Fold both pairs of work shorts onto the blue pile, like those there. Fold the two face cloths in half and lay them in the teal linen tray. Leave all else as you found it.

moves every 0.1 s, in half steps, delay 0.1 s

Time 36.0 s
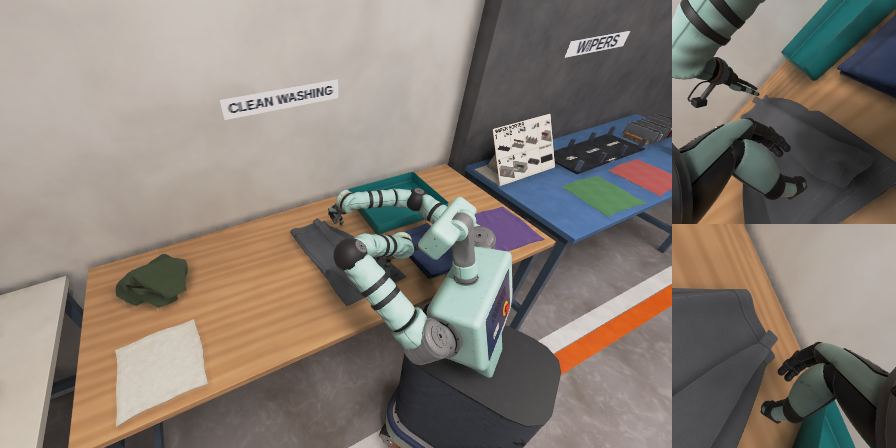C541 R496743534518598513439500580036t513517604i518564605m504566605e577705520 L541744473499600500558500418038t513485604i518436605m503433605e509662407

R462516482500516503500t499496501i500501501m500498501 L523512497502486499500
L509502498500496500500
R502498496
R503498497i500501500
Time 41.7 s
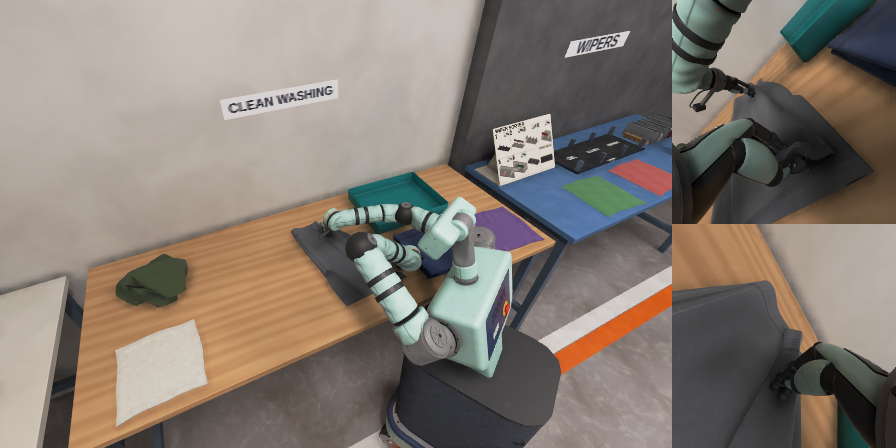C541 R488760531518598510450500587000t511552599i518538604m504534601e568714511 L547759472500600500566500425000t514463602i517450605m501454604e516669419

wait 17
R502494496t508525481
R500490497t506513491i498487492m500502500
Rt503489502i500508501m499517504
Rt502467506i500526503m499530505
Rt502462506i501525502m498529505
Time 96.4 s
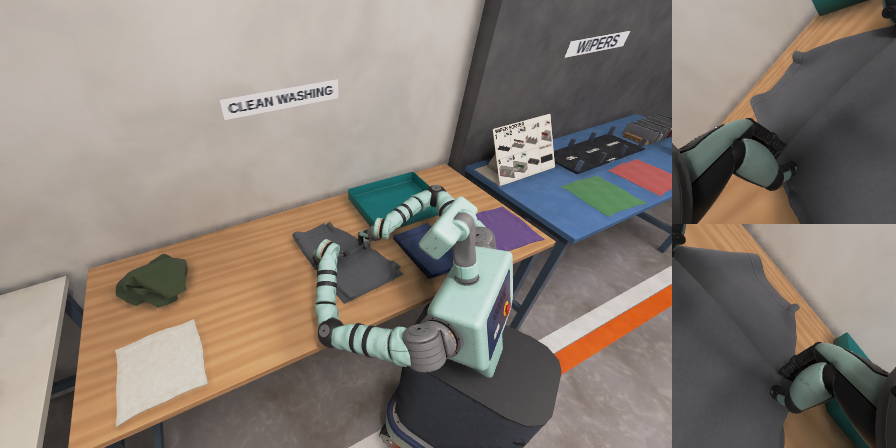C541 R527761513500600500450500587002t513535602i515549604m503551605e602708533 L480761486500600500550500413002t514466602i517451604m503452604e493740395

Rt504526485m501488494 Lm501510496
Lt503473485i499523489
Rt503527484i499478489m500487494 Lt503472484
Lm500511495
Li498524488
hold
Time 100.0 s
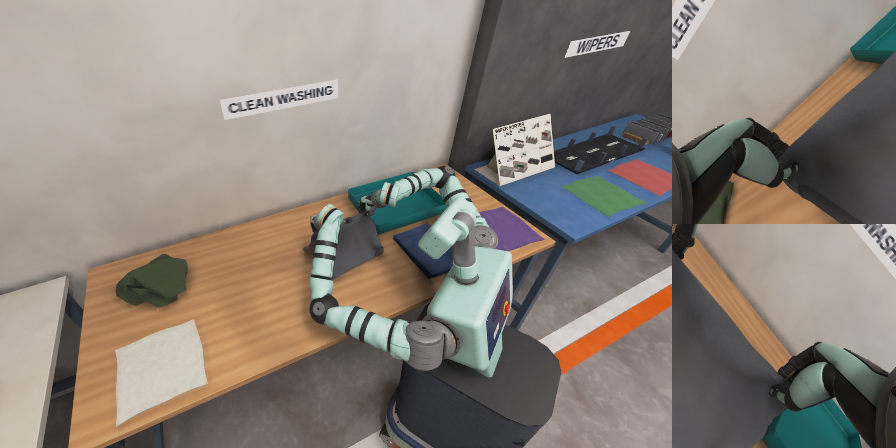C541 R526714513493599511445487582001t515535603i518549606m502548605e604683529 L479714486493599511555513418001t515466603i518452606m506454604e488715400

R461462503508490506500m502487493 L477462491508490506500
R457466504506488508500 L471466487508488506500
R455466506506488508500 L473466486506488508500
R455466506508488506500m504488494 L473466486506488508500
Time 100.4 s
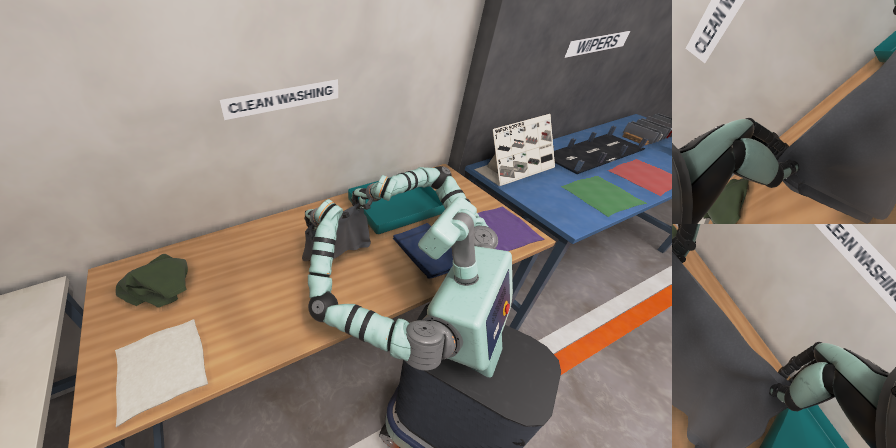C541 R517706515488598515439480577000t515535603i517549606m500546605e600683528 L474706484488598516560520423001t515466603i518452606m506454604e488711399

R457466504506488508500 L473466486506488508500
R455466506508488509500 L473466486506488508500
R455466506508488509500 L471466487506488508500
R455468506506488508500 L471466487506488508500
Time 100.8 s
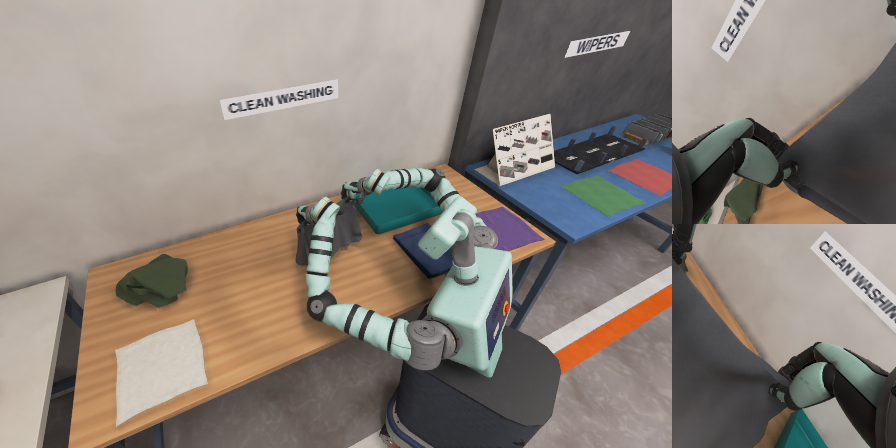C541 R507699516482596519434474570000t516535603i518549606m504547605e594685526 L467699482481596519566527430001t515466603i518452606m506453605e487708398

R455468506506488508500 L473466486508488506500
R455466506508488509500 L473466486508488506500
R455466506508488509500 L474466488506488508500
R457466507508490509500 L474466488506488508500
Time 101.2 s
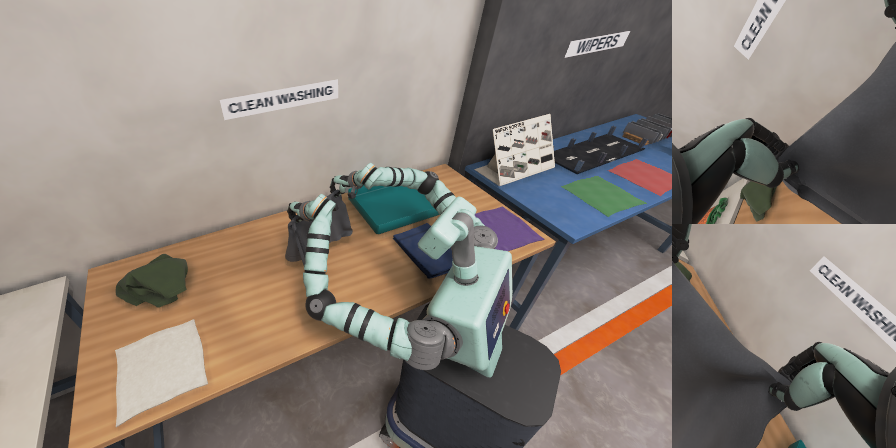C541 R496692518475595521429467562000t516535603i518549606m505546605e587686523 L460692480474594522570534438001t515466603i518452606m506453605e486705397

R457466507509488508500 L471466487506490508500
R457466507509488508500 L474466488506490508500
R471476503505492506500 L484476490504492505500
hold
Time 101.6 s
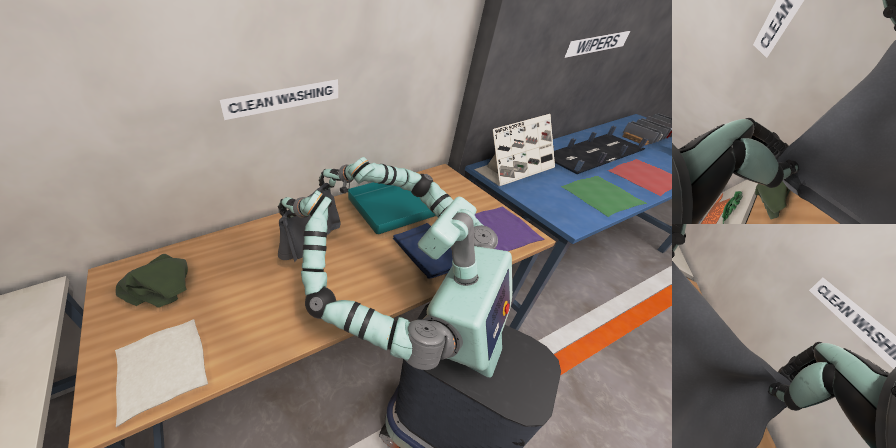C541 R485685520469592523426461554000t517535603i518549606m505546605e581686519 L453686477468592524573540445001t515466603i518452606m507453605e486702397

hold
L504496499501500502500
hold
hold
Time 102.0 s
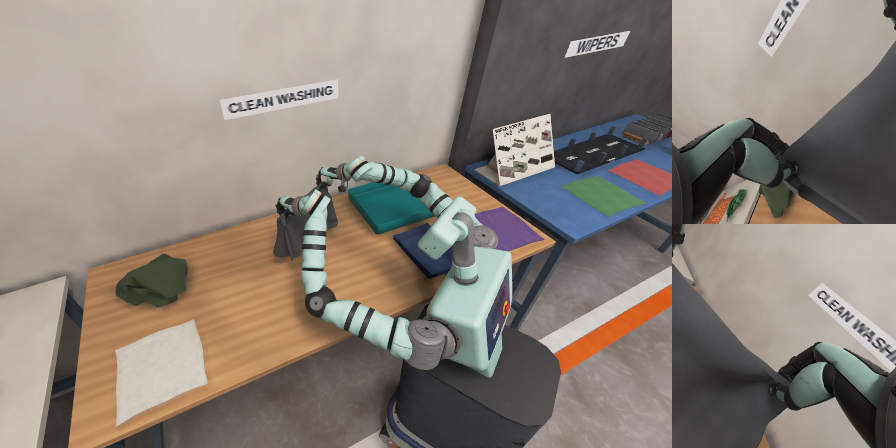C541 R484685521467591524425460553000t517535603i518550606m505546605e581686519 L452685477467591524574541446001t515466603i518452606m507453605e486701396

hold
hold
hold
hold
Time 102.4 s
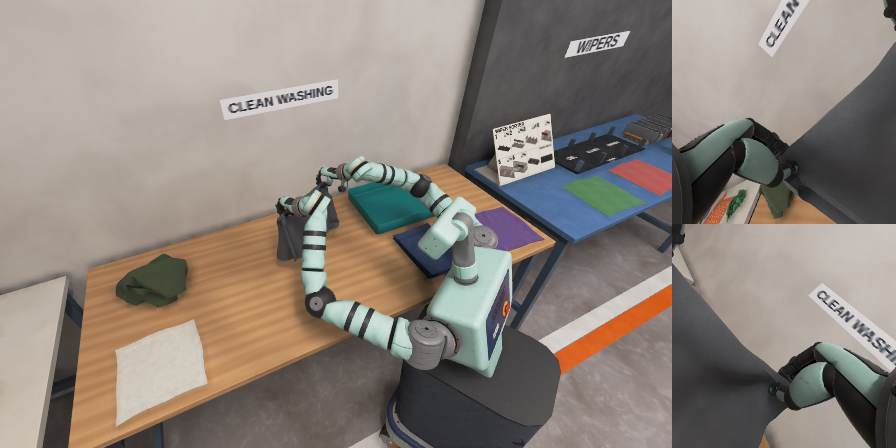C541 R484685520467591524425459553000t517535603i518550606m505546605e581686519 L452685477467591524574541446001t515466603i518452606m507453605e486701396

hold
hold
hold
hold
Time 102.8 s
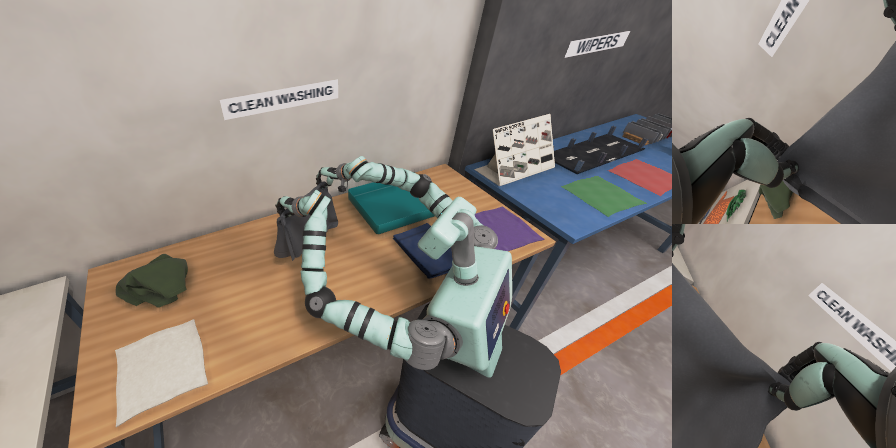C541 R484685521467591524426459553000t517535603i518550606m505546605e581686519 L452685477467591524574541446001t515466603i518452606m507453605e486701396

hold
hold
hold
hold
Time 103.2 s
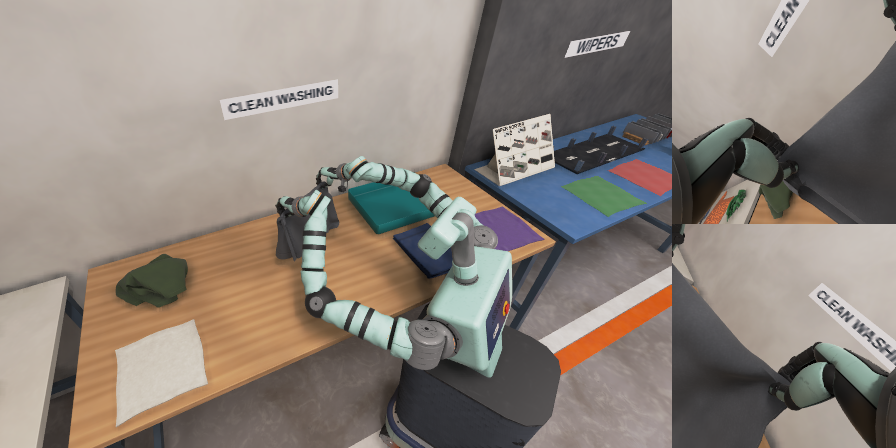C541 R484685521467591524426459553000t517535603i518550606m505546605e581686519 L452685477467591524574541446001t515466603i518452606m507453605e486701396

hold
hold
hold
hold
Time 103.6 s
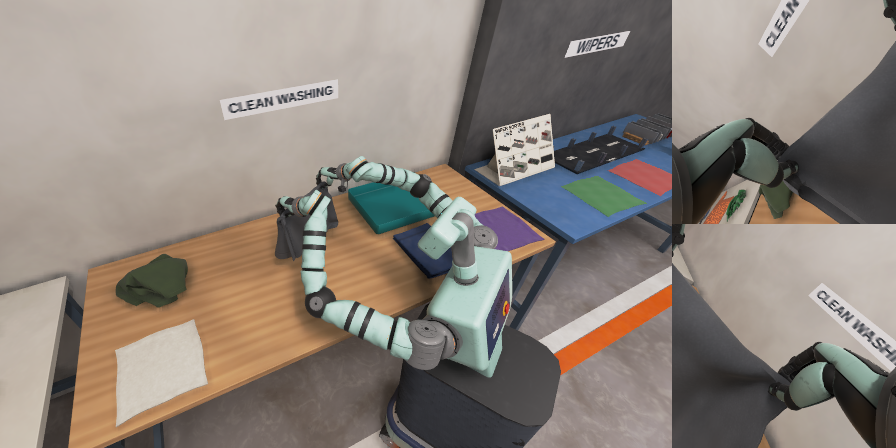C541 R484685521467591524425459553000t517535603i518550606m505546605e581686519 L452685477467591524574541446001t515466603i518452606m507453605e486701396

hold
hold
hold
hold
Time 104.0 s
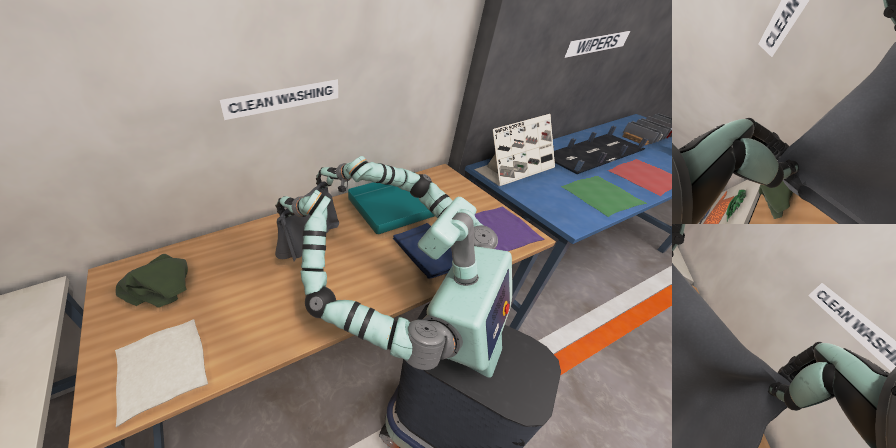C541 R484685521467591524425459553000t517535603i518550606m505546605e581686519 L452685477467591524574541446001t515466603i518452606m507453605e486701396

hold
hold
hold
hold
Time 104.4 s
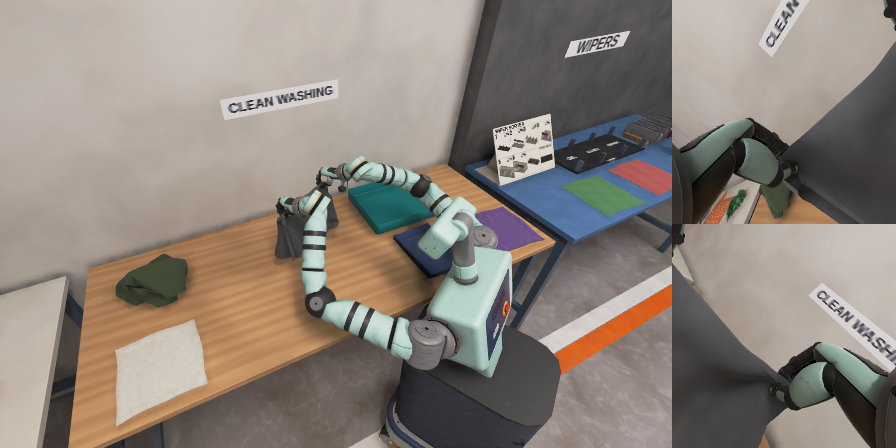C541 R484685521467591524425459553000t517535603i518550606m505546605e581686519 L452685477467591524574541446001t515466603i518452606m507453605e486701396

hold
hold
hold
hold
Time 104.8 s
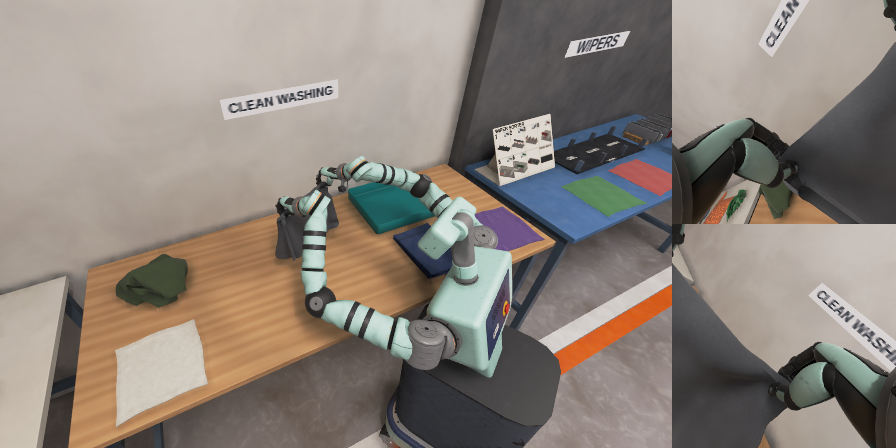C541 R484685521467591524425459553000t517535603i518550606m505546605e581686519 L452685477467591524574541446001t515466603i518452606m507453605e486701396

hold
hold
hold
hold
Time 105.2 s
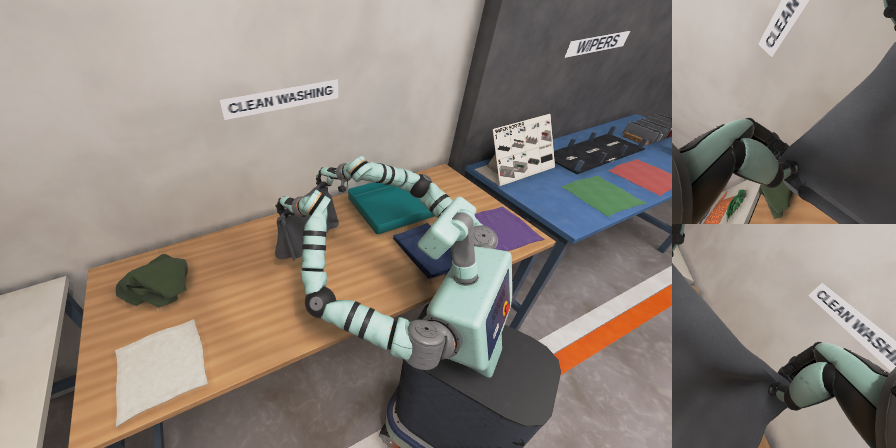C541 R484685521467591524426459553000t517535603i518550606m505546605e581686519 L452685477467591524574541446001t515466603i518452606m507453605e486701396

hold
hold
hold
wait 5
B499499499
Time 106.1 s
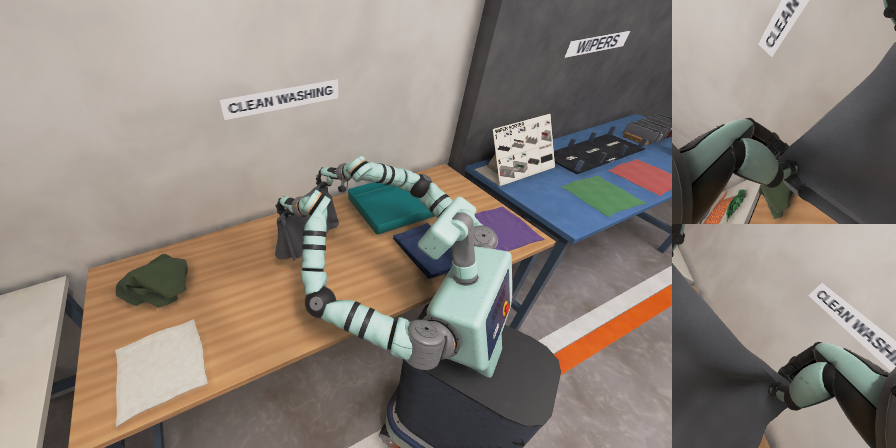C541 R484685521467591524425459553000t517535603i518550606m505546605e581686519 L452685477467591524574541446001t515466603i518452606m507453605e486701396

B493496491
B482492480
B471486468
B462482457
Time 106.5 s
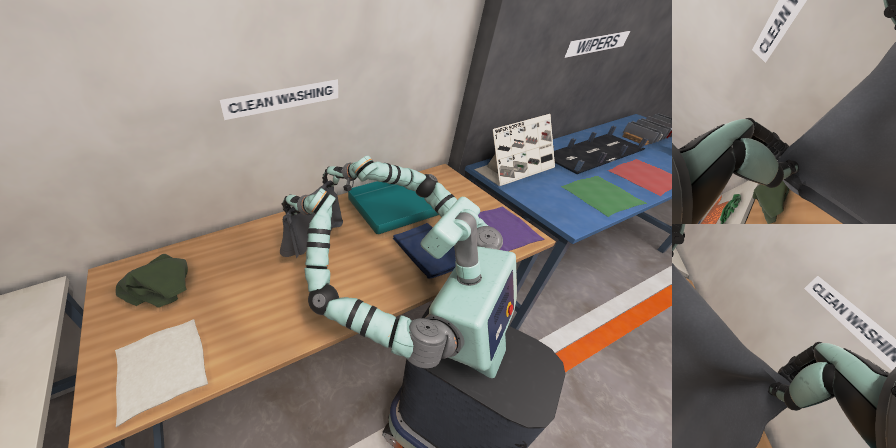C541 R493686525469592525428460556000t517535603i518550606m505546605e589686519 L460686483468591525572541443001t515466603i518452606m507453605e491701399

R516490500500500503500 B454479448
R506496498 B448476441
B444474437
B442474435
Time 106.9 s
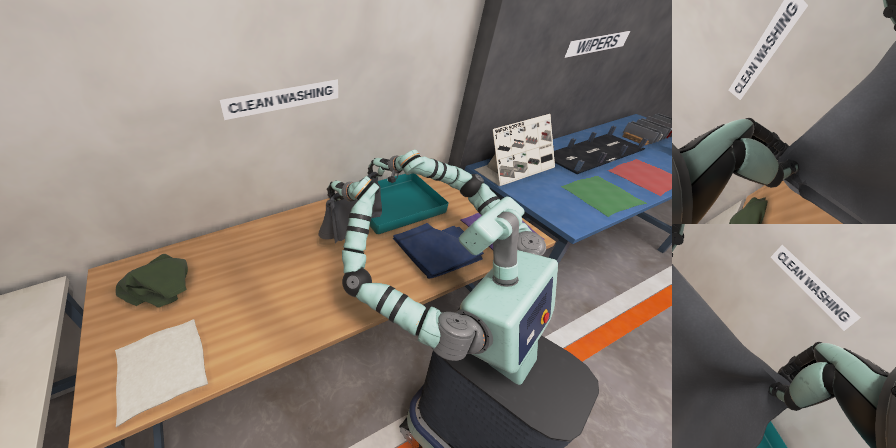C541 R549685539473591531440459569000t516535603i518549606m505547606e643686515 L508685505473591531559541431001t515466603i518452606m506453605e522701418

B443475436
B447476440
B453479447
B461482456
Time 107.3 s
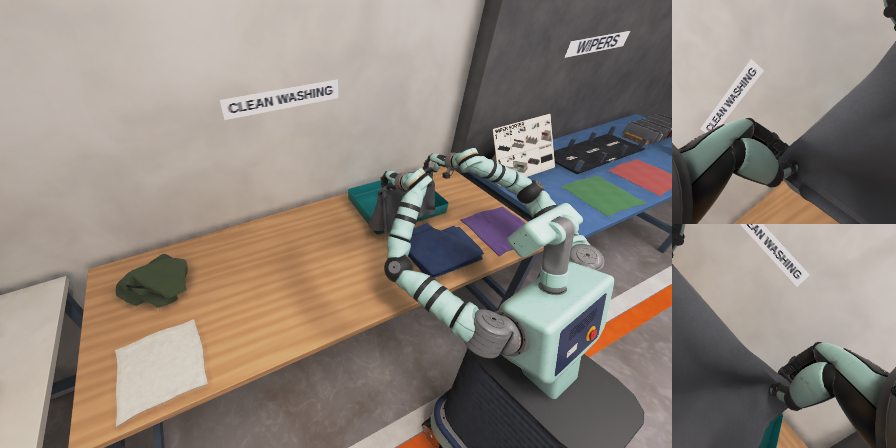C541 R597684543478591535452459578001t516535603i518549606m505547606e679686505 L551684515478591535547541422001t516466603i518451606m506453605e546701427

B471486466
Ri498474486 B481490478
Rm499487492 B491496490
hold
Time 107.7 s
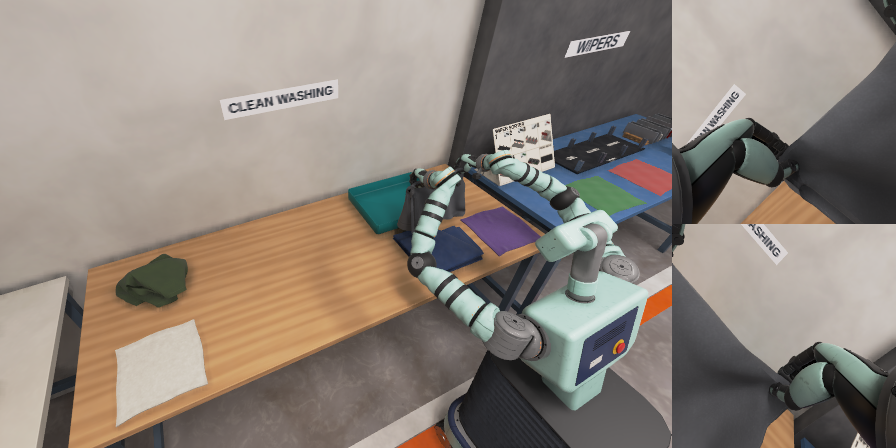C541 R622684541482591537460459582000t516535603i518549606m504547606e705686495 L574684518482591537540541418001t516466603i518452606m506453605e565701431

hold
Rt502531481m504489494
hold
hold
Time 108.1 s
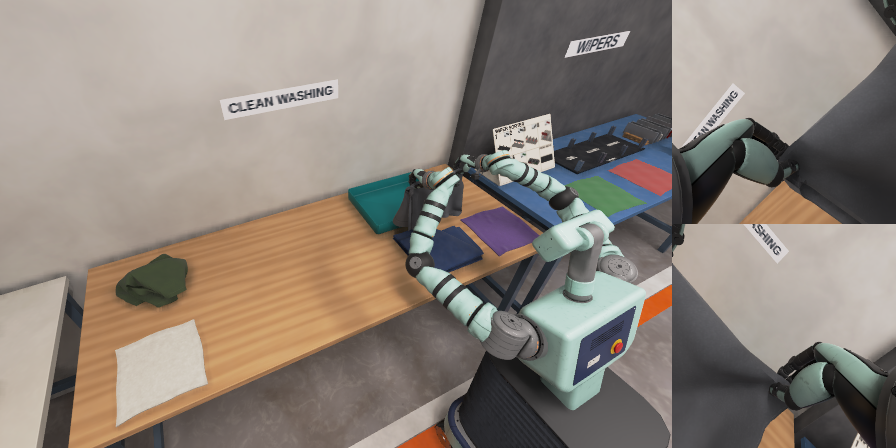C541 R621685542482591536460459582000t516535603i518549606m504546605e706686494 L573685519482591537540541418001t516466603i518452606m506453605e565701431

hold
hold
hold
hold
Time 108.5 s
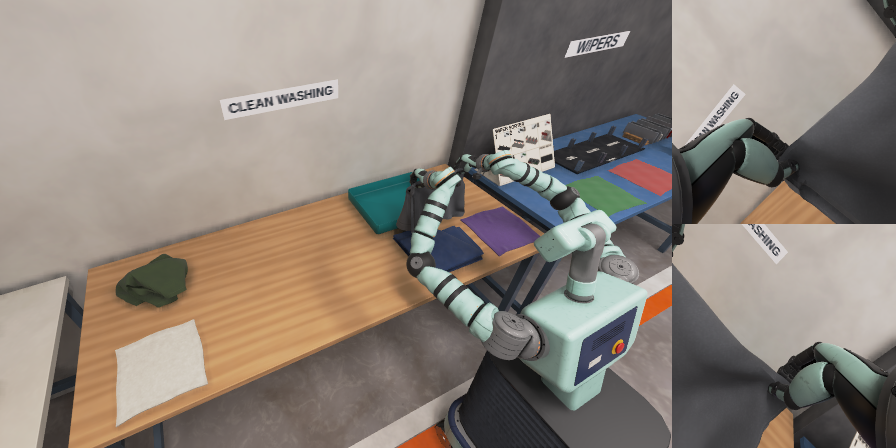C541 R622685541482591537460459582000t518535603i519549606m507546605e706686494 L573685518482591537540541418001t516466603i518451606m506453605e565701431

hold
hold
L502496496
hold
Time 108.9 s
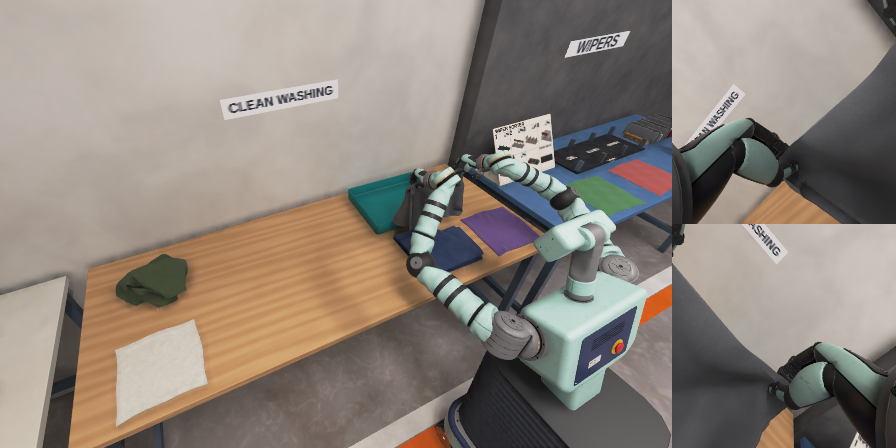C541 R622685541482591537460459582000t518535603i519549606m507546605e706686494 L573685518482591537540541418001t516466603i518452606m506453605e565701431

hold
hold
hold
hold
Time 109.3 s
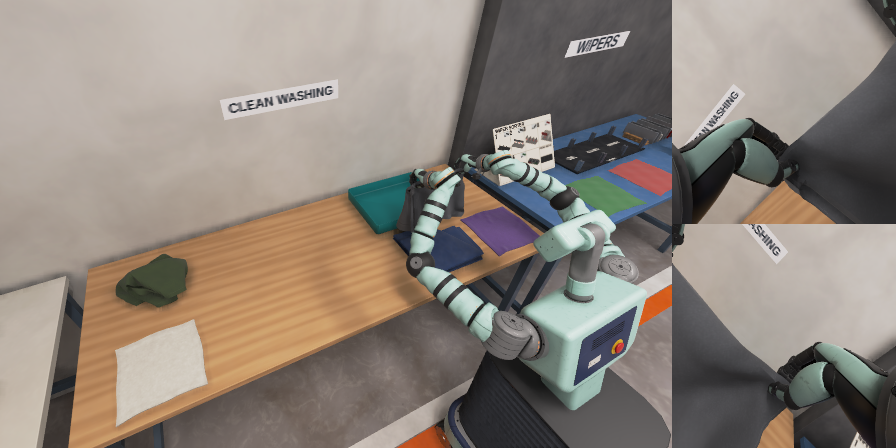C541 R622685541482591537460459582000t518535603i519549606m507546605e706686494 L573685518482591537540541418001t516466603i518451606m506453605e565701431

hold
hold
hold
hold
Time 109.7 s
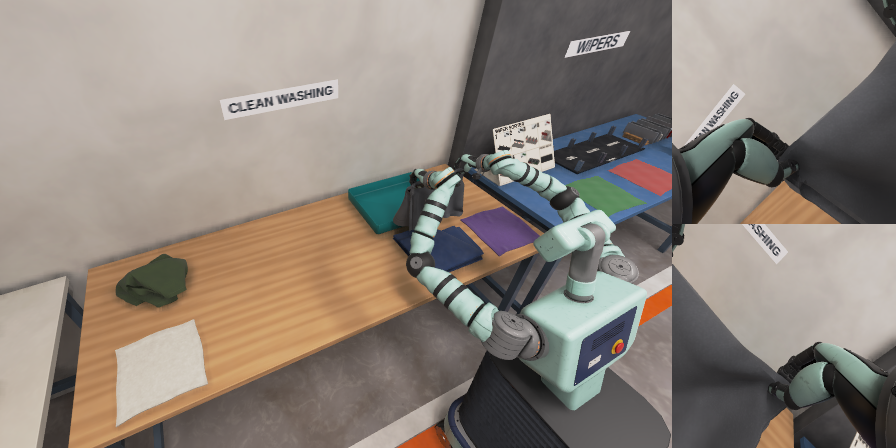C541 R622685541482591537460459582000t518535603i519549606m507546605e706686494 L573685518482591537540541418001t516466603i518451606m506453605e565701431

hold
hold
hold
hold
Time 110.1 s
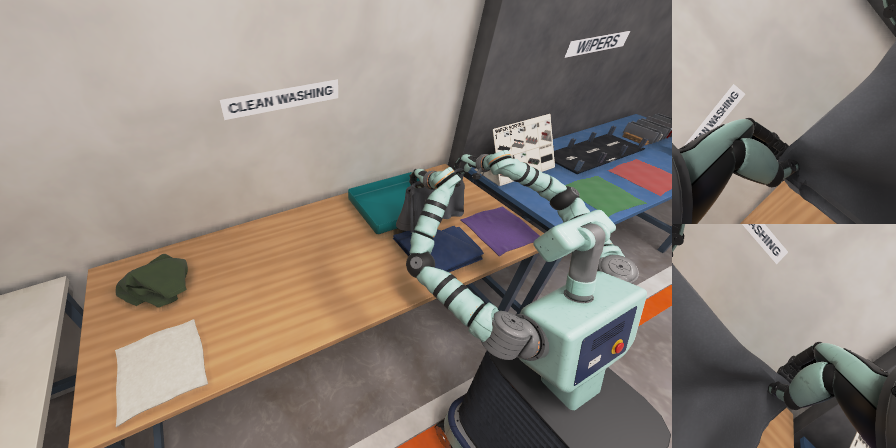C541 R622685541482591537460459582000t518535603i519549606m507546605e706686494 L573685518482591537540541418001t516466603i518451606m506453605e565701431

hold
R502520496 L503520495
R503544495 L504544492
R503554495501500502500 L504552492501498502500
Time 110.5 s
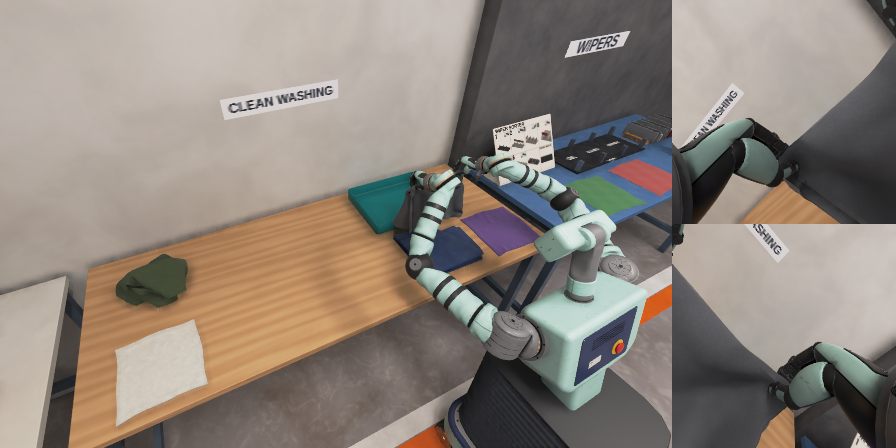C541 R622688541482591537460459582000t518535603i519549606m507546605e707687495 L574689518482591537540541418001t516466603i518451606m506453605e565703430

R503552495 L504550492
R505548493503500500500 L505548491
R507546489 L505544488502500499500
R506542485 L507540484503500500500
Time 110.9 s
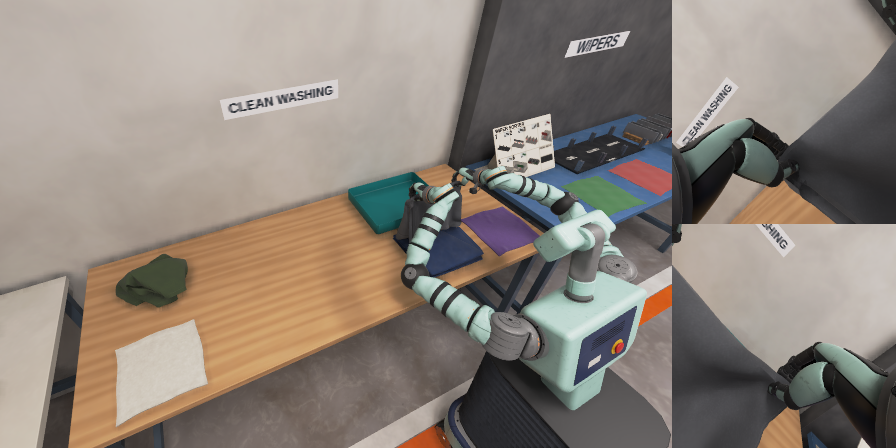C541 R622701540481590538460457581000t518535603i519549606m507546605e711694496 L574701516481591538540542419001t516466603i518451606m506453605e562712428

R509536482501500502500 L509538482
R510532481 L509534480501500502500
R511532478501500502500 L511530478503500500500
R512530474503500500500 L512530477503500500500i498526486
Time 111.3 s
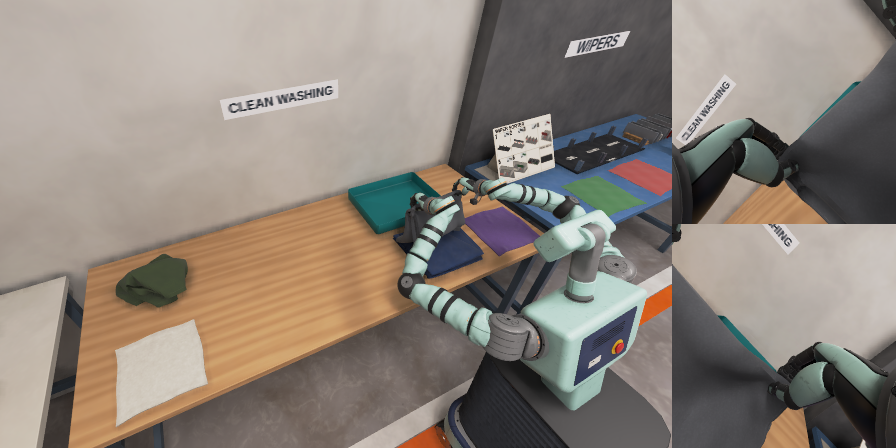C541 R624709537480590539460456581000t518535603i519549606m507546605e714699497 L576709513480590540540544420001t516466603i518451606m506453605e559720425

R514530473503500500500 L514530473
R514532470504500502500 L516532469504500502500
R515532465e518514500 L516532466
R518534462503500500500 L516532463503500503500e489526478
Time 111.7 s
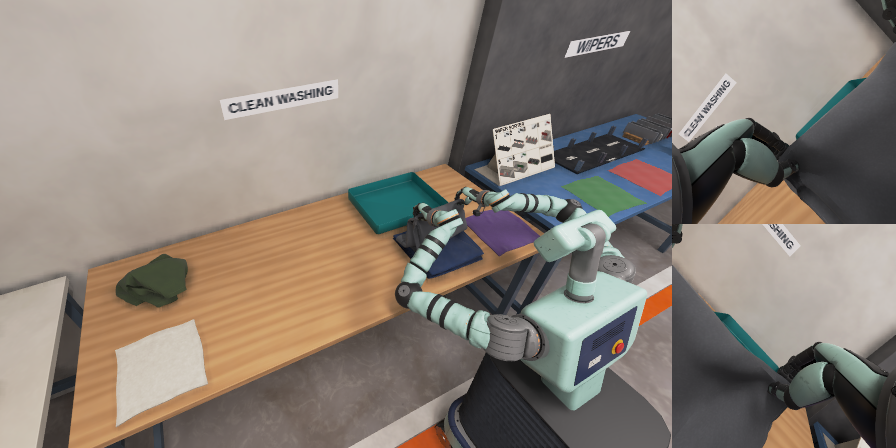C541 R627717531479588542461453579000t518535603i519549606m507546605e719703498 L579717507479588542539547421001t516466603i518452606m507453605e557727421

R518532462504500502500 L519534461503500503500e489526478
R518534462504500502500 L519534461503500500500
R518534462 L518534462503500500500
R518534462501500502500 L516534463
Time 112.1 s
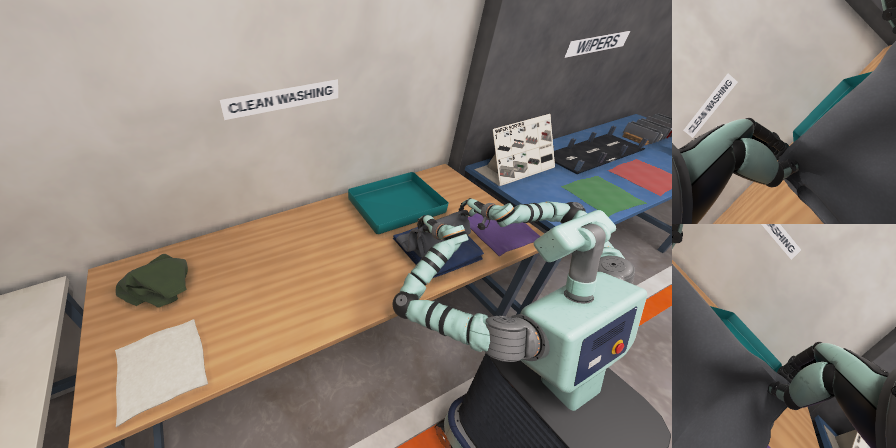C541 R631725523478587545461450578000t518535603i519549606m507546605e723707498 L583725499478587545539550422001t516466603i518452606m507453605e555733415

R518534462503500500500 L518534462501500502500
R519532464503500500500 L519532464503500503500
R518532465 L518532465504500502500
R516532466501500502500 L516532466
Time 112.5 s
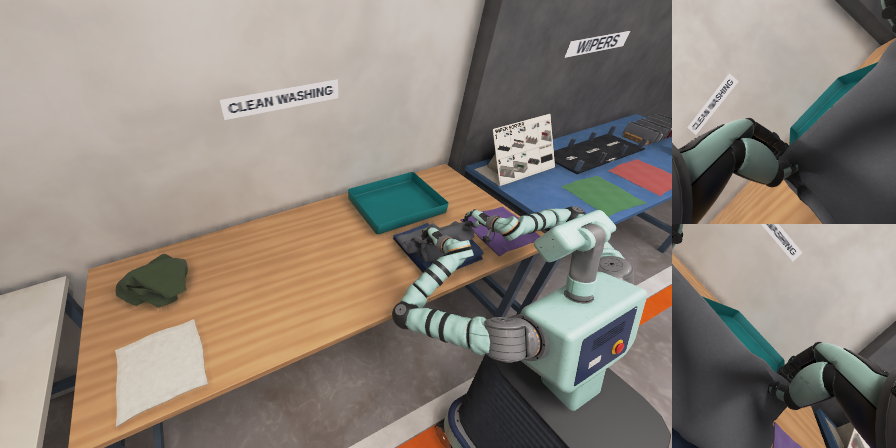C541 R635734514477586546462448576000t518535603i519549606m507546605e727713497 L587734490477585547538552424001t516466603i518452606m507453605e555742409

R516532466503500500500e503520497 L516530466501498502500e501522479
R515530467503502500500e503518497 L516528469
R514526470 L514528470500500500500
R514526470 L514526470
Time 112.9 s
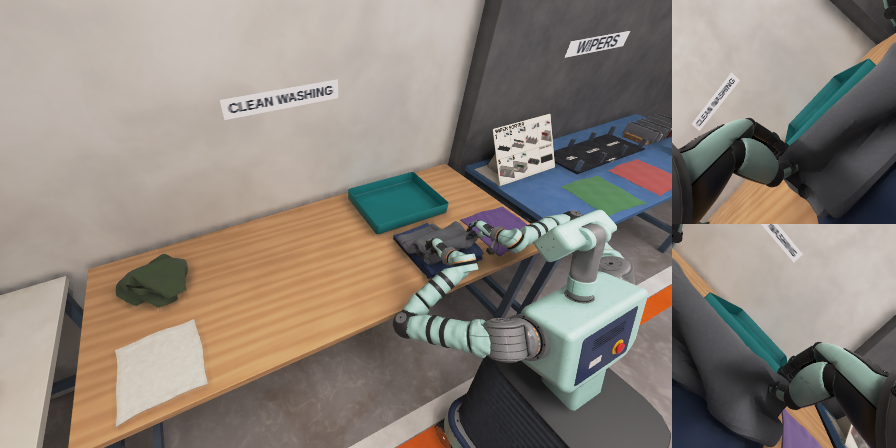C541 R638741508476584548463446576000t518535603i519549606m507546605e728717497 L590741484476585548538553424001t516466603i518452606m507453605e555746405

R513526471502500499500 L514524473501500502500
R512524474503500500500 L512524474
R512522474 L512522474501500502500
R507512484 L510512484
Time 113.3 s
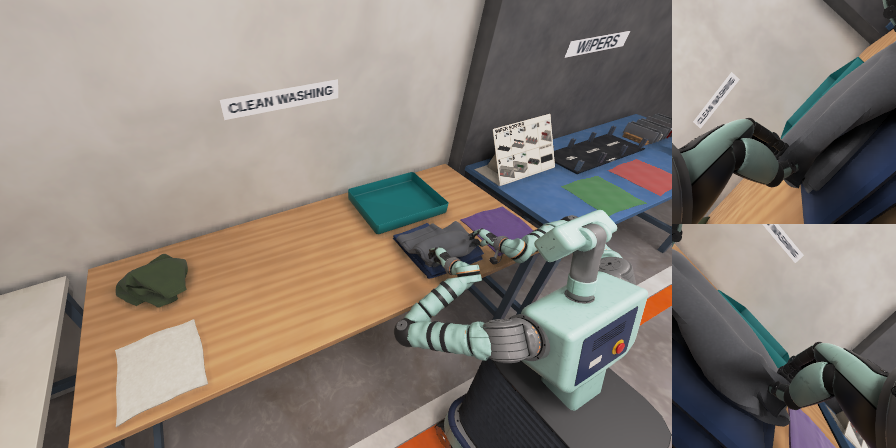C541 R641747503476584549463446575000t518535603i519549606m507546605e728722496 L593747479475584549537554425001t516466603i518452606m507453605e556751401

R503502495500500500500
hold
hold
hold
L500496497
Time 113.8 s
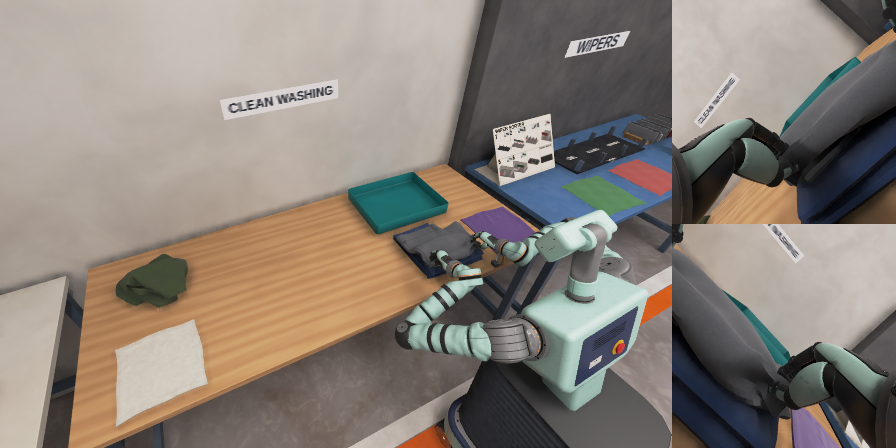C541 R642748502476584549462446575000t518535603i519549606m507546605e729724495 L594748477475584549537555425001t516466603i518452606m507453605e556753400

hold
R502498499
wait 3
R498474510 L498474510
R494452521e499462508 L494452521499500498500e497476531
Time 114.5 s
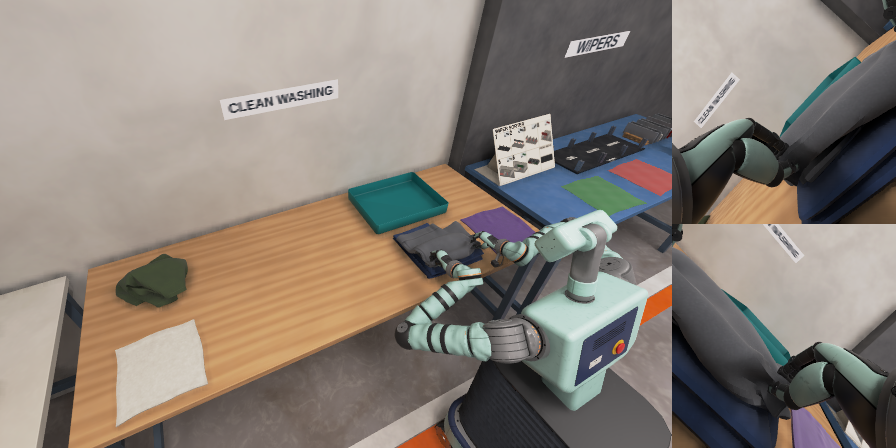C541 R642748502476584549462446575000t518535603i519549606m507546605e729724495 L594748478475584549537554425001t516466603i518452606m507453605e556753400

R492444525499500498500 L492446525e498470535
R492444525 L491444523e501472533
R492444525 L491444523500500500500e501468533
R490442526498500501500 L490444526499500498500e500466531
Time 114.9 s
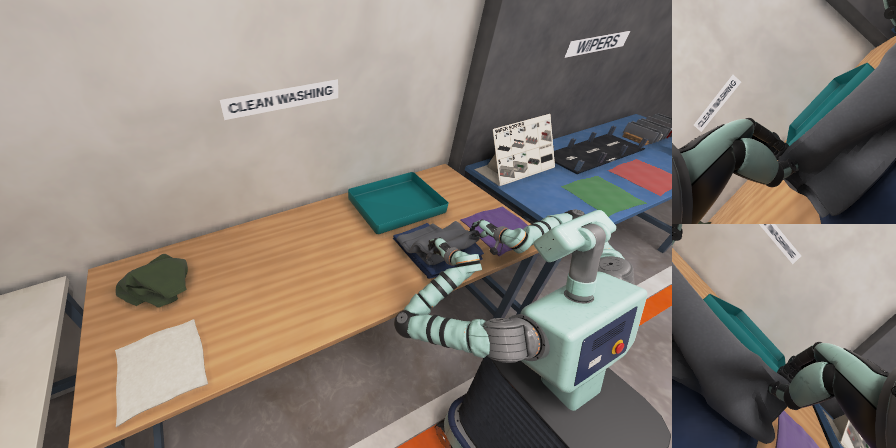C541 R640736508477584548462447576000t518535603i519549606m507546605e729715497 L591736484476585548538553424001t516466603i518452606m507453605e556748407

R487444529497500500500 L486444530
R485444533 L484442534499500498500
R482444535499500498500 L482442535497500500500
R482442538497500500500 L482442535497500500500
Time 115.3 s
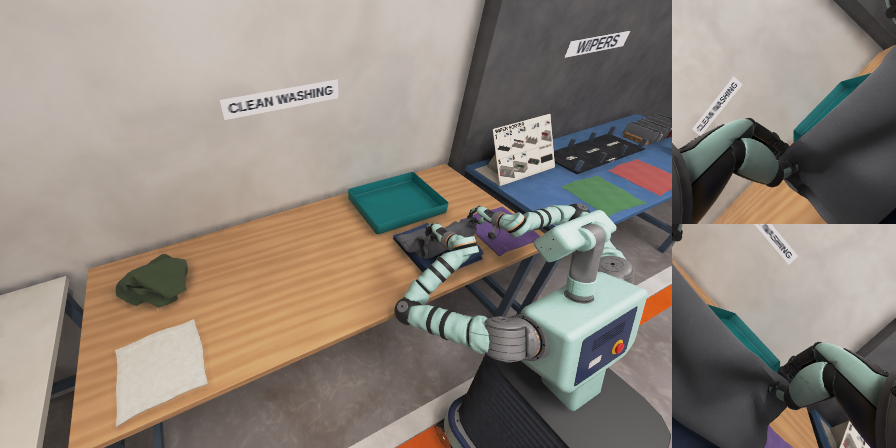C541 R636725515477586546462448577000t518535603i519549606m507546605e728708497 L588724491477586546538551423001t516466603i518452606m507453605e557740414

R482442538497500500500 L482444535499500498500
R481442536 L484442537
R481442536499500498500 L481442536500500500500
R482442538 L481444536499500498500
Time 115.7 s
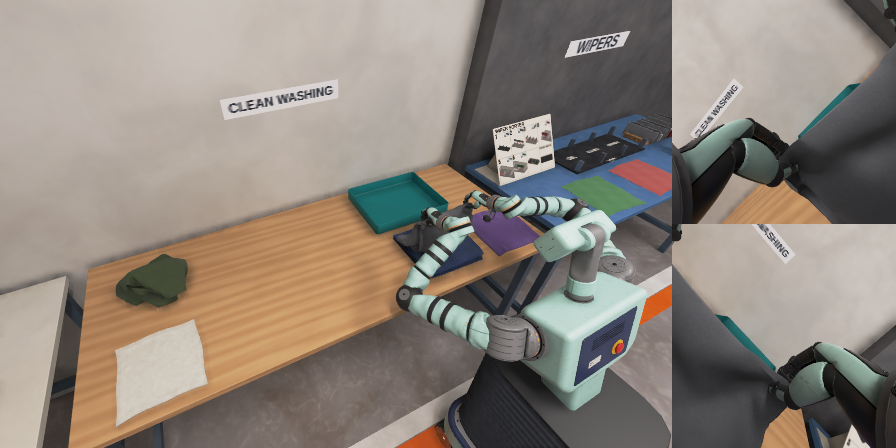C541 R632713524478587544461451578000t518535603i519549606m507546605e724702497 L584712500478587544539549422001t516466603i518452606m507453605e558731420

R484444537498500501500 L481444536499500498500e507450521
R482444535498500501500 L481442536
R481444536500500500500 L481442536500500500500
R481444536 L481444536
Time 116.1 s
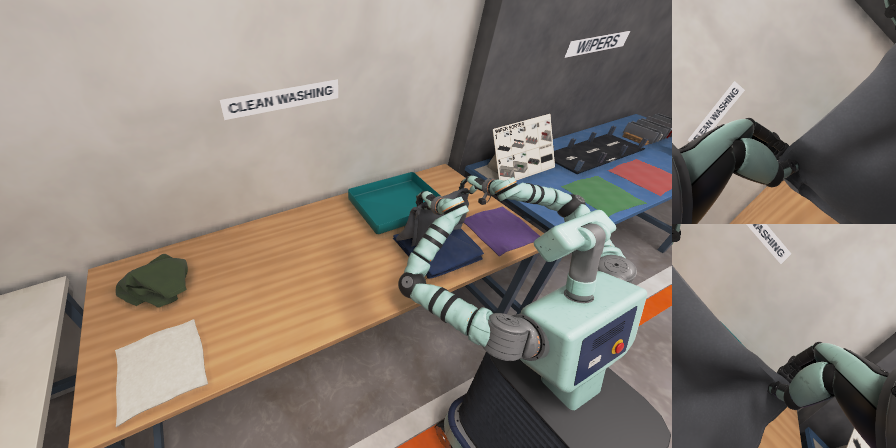C541 R627699534479588542461453579000t518535603i519549606m507546605e717696497 L579699510479588542540547421001t516466603i518452606m507453605e561717427

R484448537 L482450535
R484456534 L482456535
R484468534 L483466532
R484478531 L483476530
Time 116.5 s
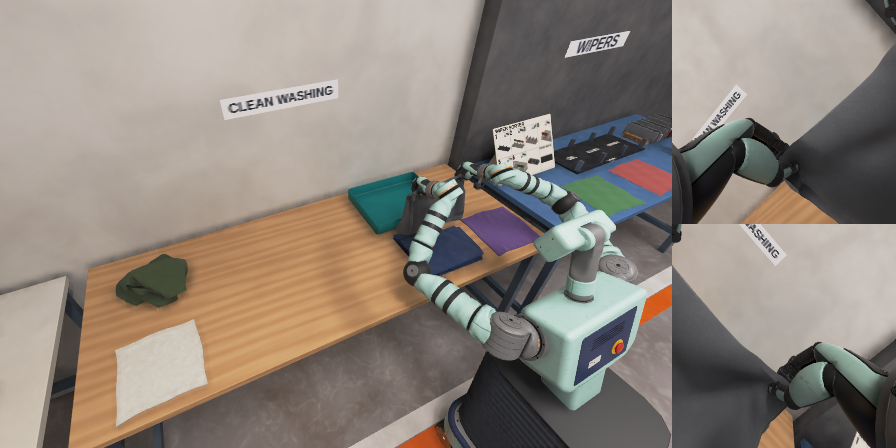C541 R623691542479588542461453579000t518535603i519549606m507546605e711693496 L575691518479588542540547421001t516466603i518452606m507453605e564710430

R484486528e473492496 L486486530
R487492529 L484492528
R488496526503500500500 L486496524504500502500
R491502520 L490502519
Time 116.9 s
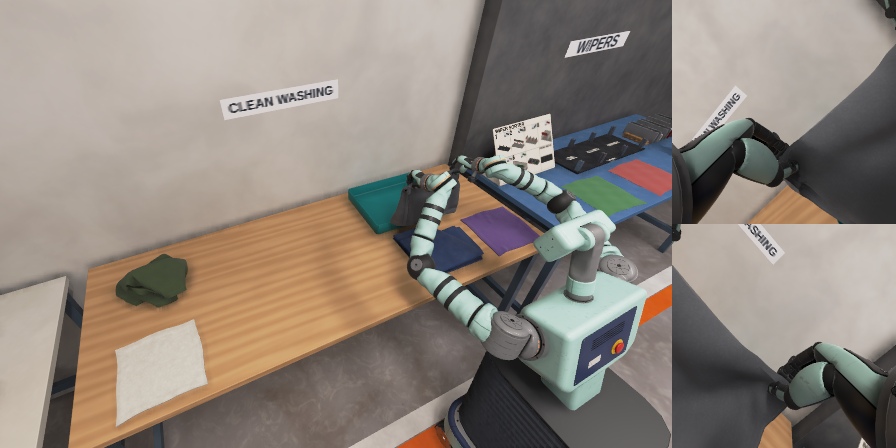C541 R620689549479588542461453579000t518535603i519549606m507546605e706691495 L571689525479588542539547421001t516466603i518452606m507453605e567706432

R493510511 L493510511
R498516504 L497516505
R502522499501500502500 L502524499
R503526495 L502526493
